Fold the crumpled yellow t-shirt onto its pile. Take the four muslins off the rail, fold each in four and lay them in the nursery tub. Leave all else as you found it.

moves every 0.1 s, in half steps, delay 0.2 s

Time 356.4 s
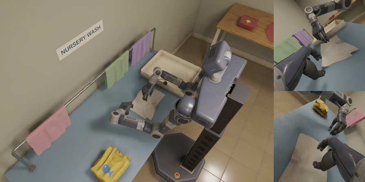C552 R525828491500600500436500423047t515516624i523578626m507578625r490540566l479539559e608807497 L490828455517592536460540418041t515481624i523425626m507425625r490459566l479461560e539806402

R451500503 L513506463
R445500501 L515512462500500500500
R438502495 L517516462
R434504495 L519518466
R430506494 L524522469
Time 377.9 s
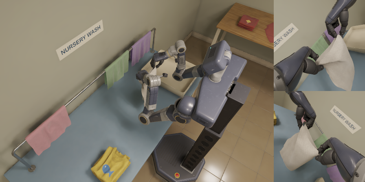C552 R536755506475597498403475494000t515538625i524549625m507551625r490543556l478542551e589786522 L515756476490597523540525412000t514465625i523451625m509450626r490457556l478458551e516785419

R504496501500502500500
L500498498500500498500
hold
L500500498
hold
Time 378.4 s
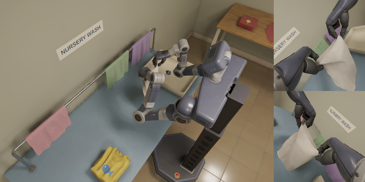C552 R537753507474596499404474496000t515538625i524550625m507551625r490543556l478542551e590784525 L516753476489597523540526412000t514465625i523451625m509450626r490457556l478458551e511780419

hold
hold
hold
hold
hold
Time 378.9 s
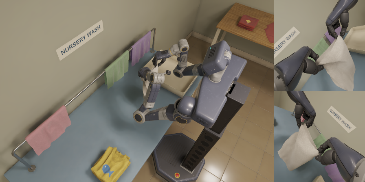C552 R537753507474597499404474496000t515538625i524550625m507551625r490543556l478542551e590784525 L516753476489597523540526412000t514465625i523451625m509450626r490457556l478458551e512780418

hold
B500495500
B500486500
B500475500
B500465500
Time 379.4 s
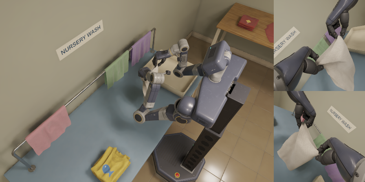C552 R538753508474597499403474496000t515538625i524550625m507551625r490543556l478542551e592784527 L517753477489597524540526412000t514465625i523451625m509450626r490457556l478458551e513781420

B500456499
B499449499
B499444499
B499440500
B500438500
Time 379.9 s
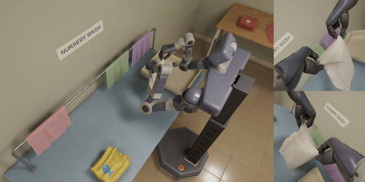C552 R554753529474597499404474496000t515538625i524550625m507551625r490543556l478542551e607784548 L533753499489597523540526412000t514465625i523451625m509450626r490457556l478458551e528780441

B500437499
B499438499
B499440499
B500445499
B500451500
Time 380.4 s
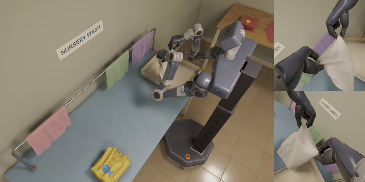C552 R574754558474597499404474496000t515538625i524550625m507551625r490543556l478542551e627784575 L553753527489597523540526412000t514465625i523451625m509450626r490457556l478458551e548781469

B500459500
B500467500
B500477499
B499487500
hold
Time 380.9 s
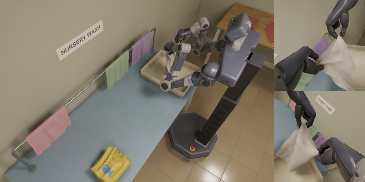C552 R587754575474596499404474497000t515538625i524550625m507551625r490543556l478542551e639784593 L566753545489597523539526412000t514465625i523451625m509450626r490457556l478458551e561781486

hold
hold
hold
hold
hold
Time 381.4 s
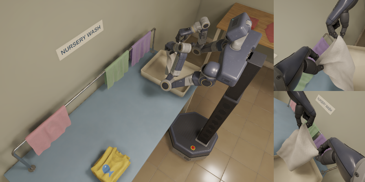C552 R587753575474597499404474496000t515538625i524550625m507551625r490543556l478542551e640784593 L566753544489597523540526412000t514465625i523451625m509450626r490457556l478458551e561781487

hold
hold
hold
hold
R504502501 L504502501500500502500
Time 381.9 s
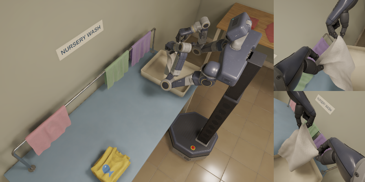C552 R588753575474597499404474496000t515538625i524550625m507551625r490543556l478542551e640784593 L566753545489597523540526412000t514465625i523451625m509450626r490457556l478458551e561781487

R519514511e533514513 L519514509496502512500e497500492
R534528519500500502500e566526521 L536528517493504521500e492496487
R541534524499500504500e582534519 L541534522490504525500e489492488
R543534524e585534512 L543534522490504525500e489488492
R541534524500498502500e584532504 L542536520492504525500e495492503
